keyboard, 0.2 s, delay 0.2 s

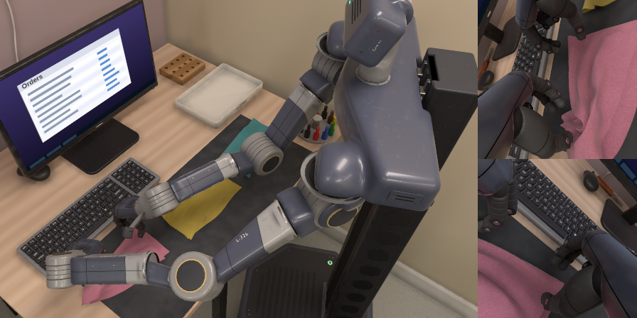R -258 1082 690, 0 100 0, -86 0 50, 40, tips 15 19 124, 23 74 126, 6 74 125, -10 40 66, -22 39 60. L -334 1080 566, -9 100 0, -5 0 -100, 35, tips 15 -22 124, 24 -72 126, 6 -72 126, -10 -40 66, -22 -39 59. Base. Camera 1843, 3 74 67, 100 -4 0

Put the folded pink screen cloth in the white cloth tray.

R> f8 x1 L> d1 f8
